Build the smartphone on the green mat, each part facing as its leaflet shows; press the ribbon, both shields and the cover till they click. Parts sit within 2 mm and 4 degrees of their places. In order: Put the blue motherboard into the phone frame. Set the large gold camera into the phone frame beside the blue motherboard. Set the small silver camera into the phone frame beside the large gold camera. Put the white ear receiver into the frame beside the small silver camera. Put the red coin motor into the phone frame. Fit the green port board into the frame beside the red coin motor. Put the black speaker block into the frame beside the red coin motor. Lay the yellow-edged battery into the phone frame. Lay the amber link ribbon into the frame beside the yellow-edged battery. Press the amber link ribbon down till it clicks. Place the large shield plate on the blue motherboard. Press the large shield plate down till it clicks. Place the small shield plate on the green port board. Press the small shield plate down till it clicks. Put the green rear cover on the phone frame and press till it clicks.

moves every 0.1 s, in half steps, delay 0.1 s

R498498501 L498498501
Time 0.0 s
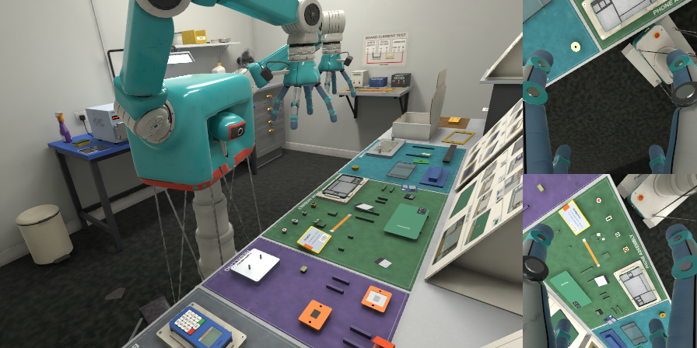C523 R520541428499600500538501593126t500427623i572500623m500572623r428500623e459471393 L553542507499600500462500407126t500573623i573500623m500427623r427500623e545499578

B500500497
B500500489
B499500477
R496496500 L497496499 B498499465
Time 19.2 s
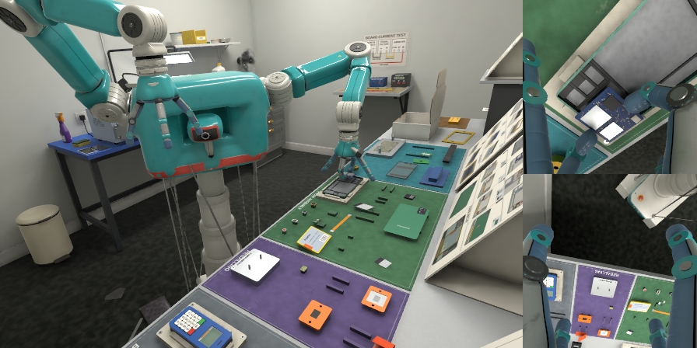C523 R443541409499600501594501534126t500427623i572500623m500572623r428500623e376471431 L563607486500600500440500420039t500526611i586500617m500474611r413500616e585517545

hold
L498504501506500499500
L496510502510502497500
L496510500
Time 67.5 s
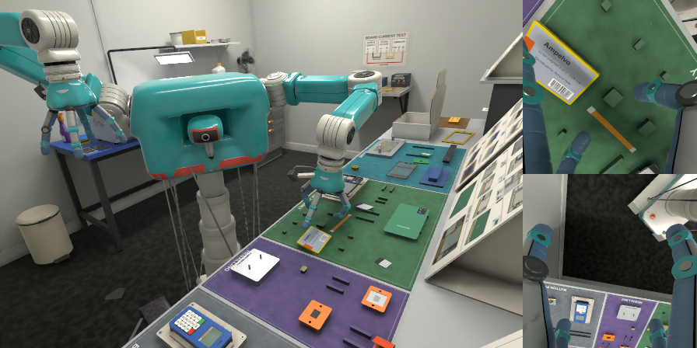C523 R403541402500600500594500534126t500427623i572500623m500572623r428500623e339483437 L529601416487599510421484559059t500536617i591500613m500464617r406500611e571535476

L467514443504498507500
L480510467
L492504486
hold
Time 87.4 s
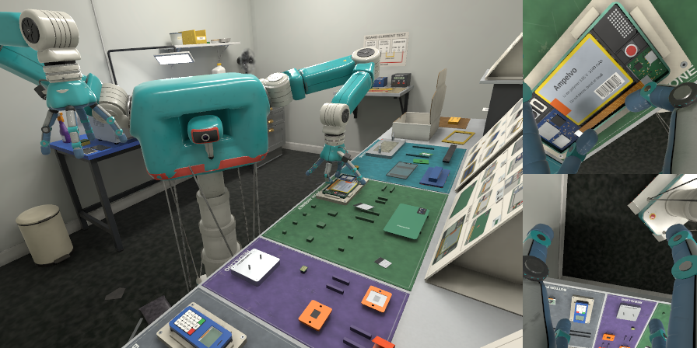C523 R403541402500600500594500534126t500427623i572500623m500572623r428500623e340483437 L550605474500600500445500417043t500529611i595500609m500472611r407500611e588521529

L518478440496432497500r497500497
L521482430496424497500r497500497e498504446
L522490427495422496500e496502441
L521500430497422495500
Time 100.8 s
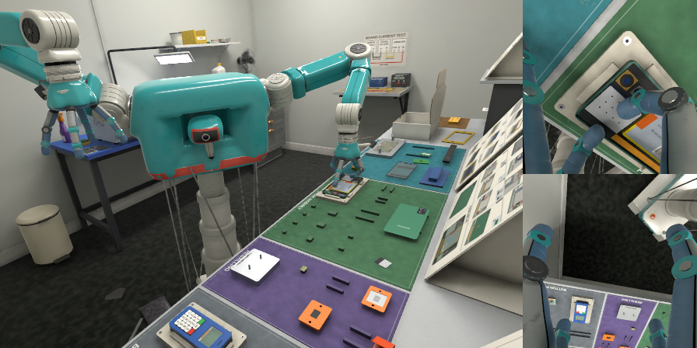C523 R403541402500600500594500534126t500427623i572500623m500572623r428500623e340483437 L563607486500600500580500439024t500519611i591500613m500482610r407500612e585517545

L500430500503500501500r497500497
L498450501
hold
hold
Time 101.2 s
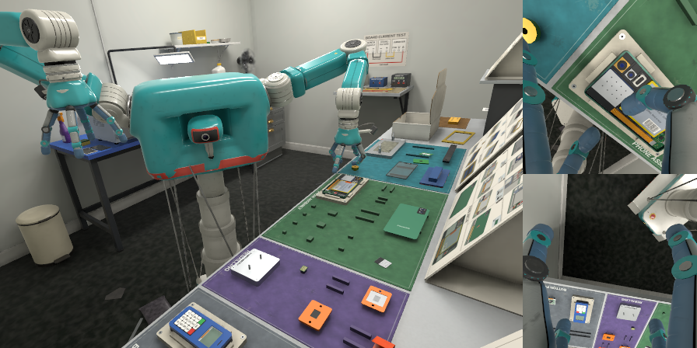C523 R403541402500600500594500534126t500427623i572500623m500572623r428500623e340483437 L563596486500600501580501439032t500523611i590500614m500477611r404500609e583514549

hold
B500500499
B503500491
B508500480
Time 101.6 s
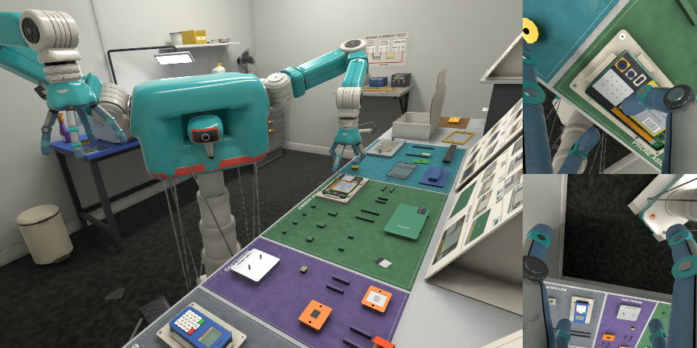C523 R403541402500600500594500534126t500427623i572500623m500572623r428500623e340483437 L563596486500600501580501439032t500523611i590500614m500477611r404500608e583514549

B509500475
B505500482
hold
hold
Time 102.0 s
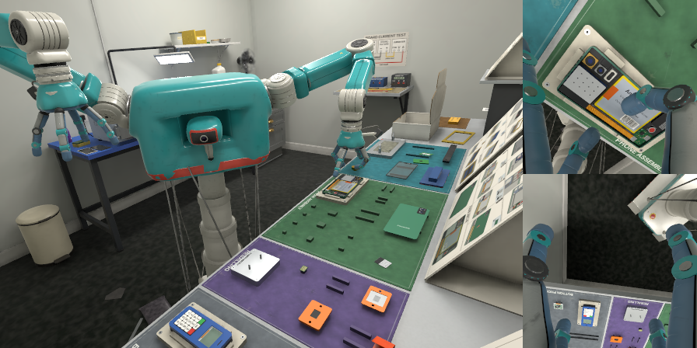C523 R398541400500600500596500529126t500427623i572500623m500572623r428500623e337483440 L562596476500600502576501435032t500523611i590500614m500477611r404500608e586514539

hold
hold
hold
hold
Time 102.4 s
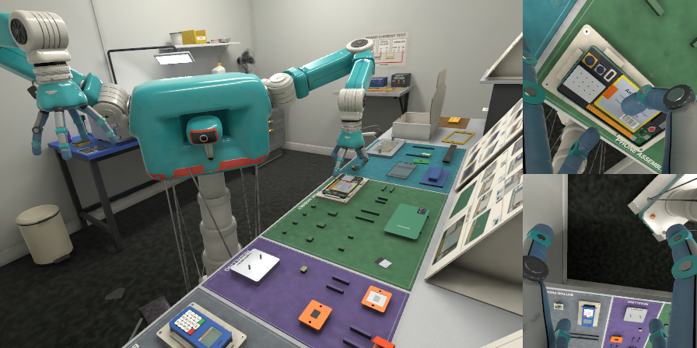C523 R398541401500600500596500529126t500427623i572500623m500572623r428500623e337483440 L562596477500600501576501435032t500523611i590500614m500477611r404500608e586514539

L498498488 B500500500
L496502468500502500500
L495506437500504500500
L494506412500506500500
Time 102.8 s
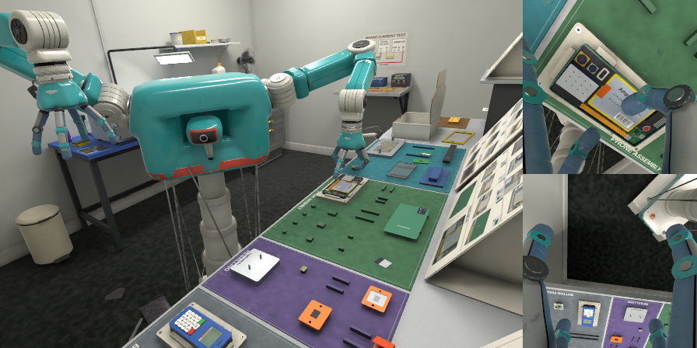C523 R398541401500600500596500529126t500427623i572500623m500572623r428500623e337483440 L562596474500600501576501435032t500523611i590500614m500477611r404500608e587515535

L491506403498508501500
L490508401497508499500
L490508401499508498500
L491508403500506500500e490522405
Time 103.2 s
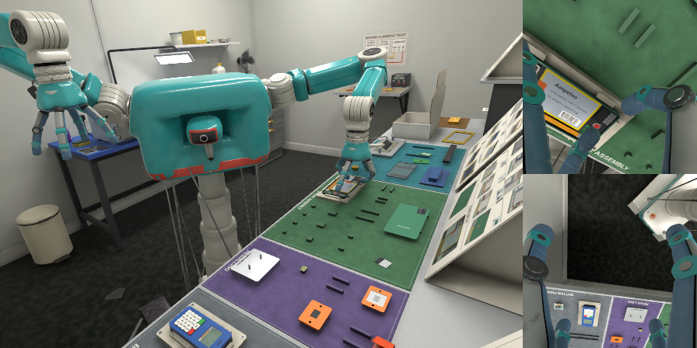C523 R398541401500600500596500529126t500427623i572500623m500572623r428500623e337483440 L560598453500600501572501431032t500523611i590500614m500477611r404500608e590522515

L491508403498506501500
L491508403497508499500
L491508403499508498500
L491508403500506500500
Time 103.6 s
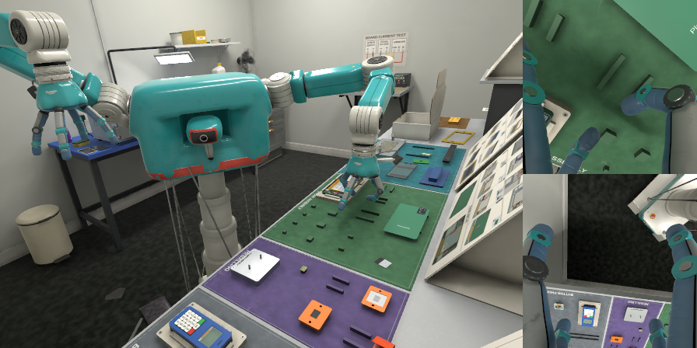C523 R398541401500600500596500529126t500427623i572500623m500572623r428500623e337483440 L559601431500600501568501427032t500523611i590500614m500477611r404500608e587527494

L491508403498506501500
L491508403497506499500
L491508403497506499500
L492508405497508499500
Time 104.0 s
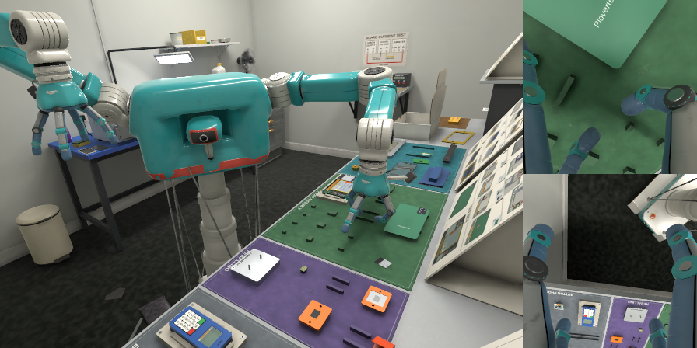C523 R398541401500600500596500529126t500427623i572500623m500572623r428500623e337483440 L557603409500600501564501424032t500523611i590500614m500477611r404500608e578533476

L492508405497508499500
L492508409499506498500
L493506433499504498500
L496502459
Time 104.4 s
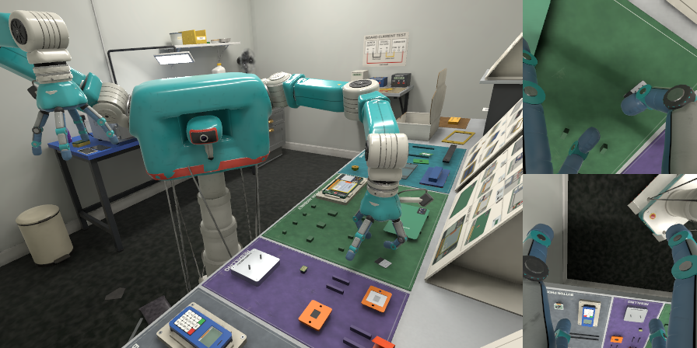C523 R398541401500600500596500529126t500427623i572500623m500572623r428500623e337483440 L555606387500600501560501420032t500523611i590500614m500477611r404500608e561539458

L500498479497502499500
hold
hold
hold
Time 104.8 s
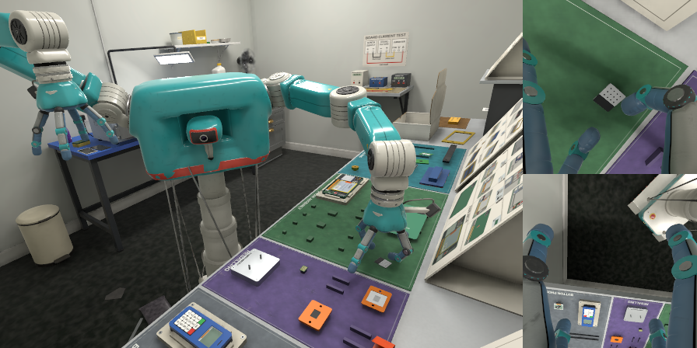C523 R398541401500600500596500529126t500427623i572500623m500572623r428500623e337483440 L554607381500600500559500419032t500523611i590500614m500477611r404500608e554541453

hold
hold
L501506502500494500500
L505516502500490500500
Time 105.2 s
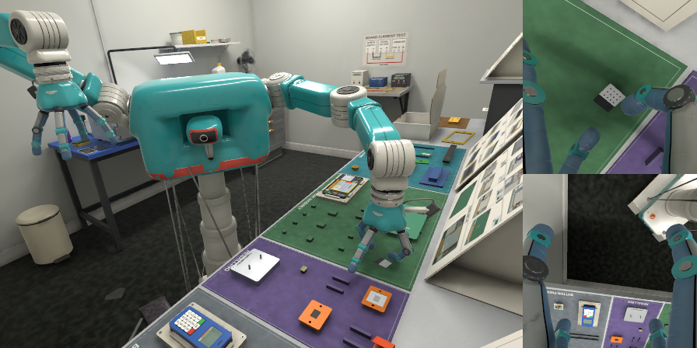C523 R398541401500600500596500529126t500427623i572500623m500572623r428500623e337483440 L554607381500600500559500419032t500523611i590500614m500477611r404500608e554541453

L505518502499488498500
L505516502497490499500
L503516501498494501500
L501514502
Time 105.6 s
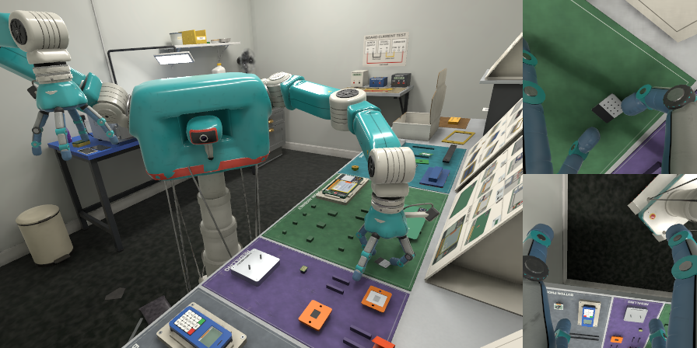C523 R398541401500600500596500529126t500427623i572500623m500572623r428500623e337483440 L556611381501600499565499424032t500523611i590500614m500477611r404500608e554543453

L498510501
L498506501i505500496
Li505500496
L501502502500500500500i504500496
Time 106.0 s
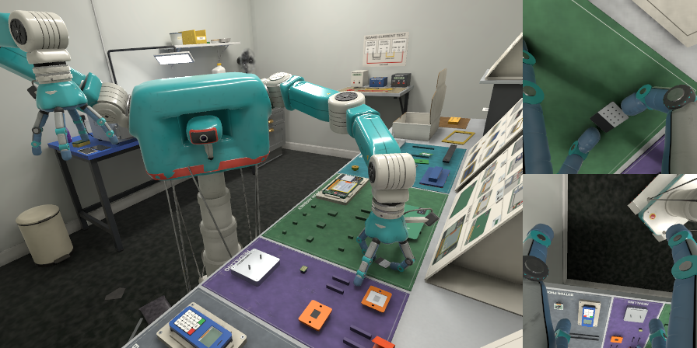C523 R398541401500600500596500529126t500427623i572500623m500572623r428500623e337483440 L556613381501600499566499425032t500523611i592500613m500477611r404500608e553545453

Li503500497
Li503500497
Lt500496501m500503501
Li503500497m500504501
L501500502501500502500t500496500
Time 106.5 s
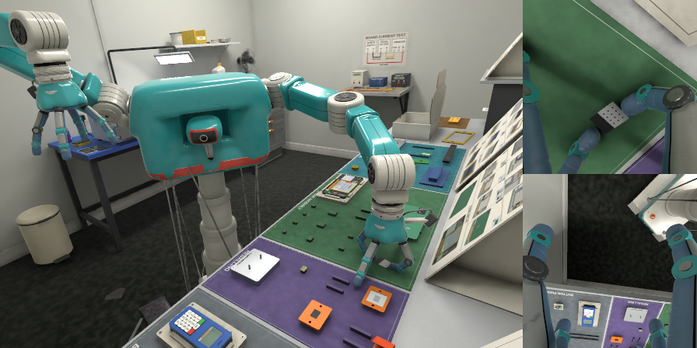C523 R398541401500600500596500529126t500427623i572500623m500572623r428500623e337483440 L556614381501600499566499425031t500522611i594500610m500478610r404500608e552545452

Lt500496500i502500498m500505500
L499500503503500501500t500496500m500505500
L501498502t500501500m500501500
L501492502500500500500t500499498i501500499m500504497r503500502
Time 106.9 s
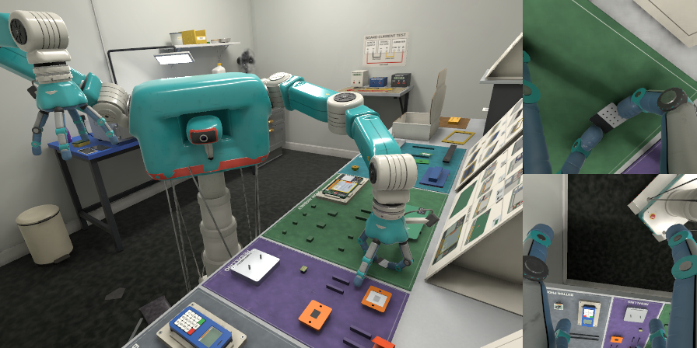C523 R398541401500600500596500529126t500427623i572500623m500572623r428500623e337483440 L556613381500600500566500425024t500518611i594500611m500481611r404500608e551545452

L499474503i499500501r505500504
L500456504t500497499i498500502m500504498r505500504
L499462514t500497499i497500502r504500503
L496478530500498500500r504500503
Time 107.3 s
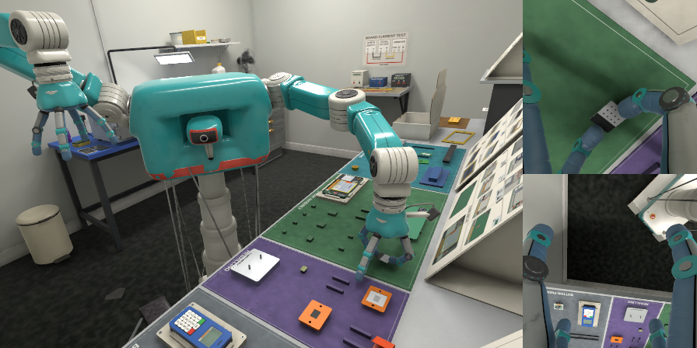C523 R398541401500600500596500529126t500427623i572500623m500572623r428500623e337483440 L556609381500600500566500425023t500519611i592500612m500482610r408500611e553542453

L493484554500496500500i498500501r504500503
L489482576500494500500i496500503r504500503
L487480589500494500500i495500503r504500503
L483482595500494500500
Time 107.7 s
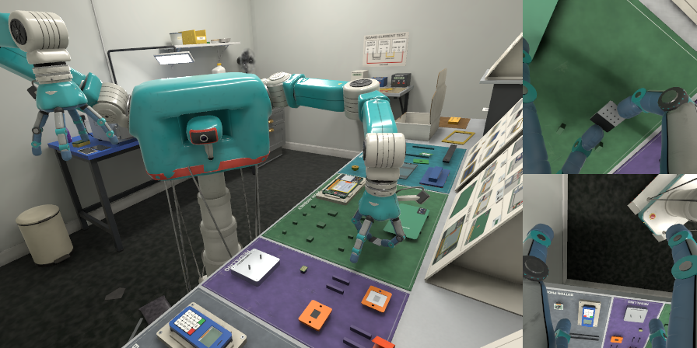C523 R398541401500600500596500529126t500427623i572500623m500572623r428500623e337483440 L554605392500600500568500427023t500518611i589500615m500482611r412500615e567537462

L484486597500492500500r504500503e556470570
L485490599501492502500i498500501e548472567
Re501496502 L485492599501494502500e541478567
L485496599500494500500e537484569
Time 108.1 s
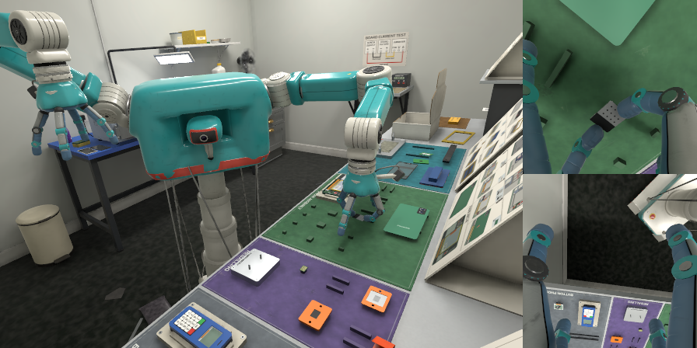C523 R398541401500600500596500529126t500427623i572500623m500572623r428500623e337482440 L551602413500600500572499430023t500518611i584500617m500482611r416500617e579531478

Re499506498 L485500599500492500500e531486565
L484502597501492502500e526484565
L483506600503494501500
L485506599502494499500
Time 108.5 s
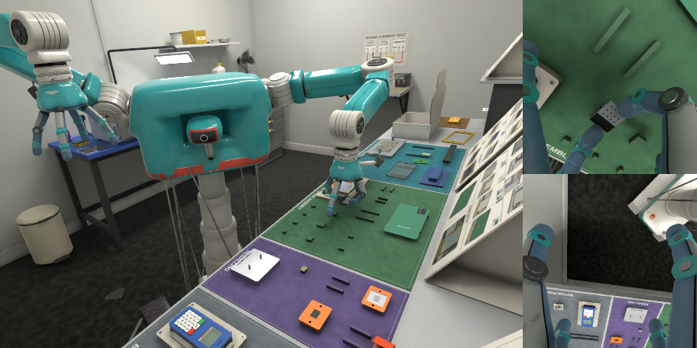C523 R398541401500600500596500529126t500427623i572500623m500572623r428500623e337483440 L547603435500600499576499434023t500518611i583500618m500482611r417500618e586527493

L487512598500494500500
L486516596500494500500
L487512577500494500500
L491506550
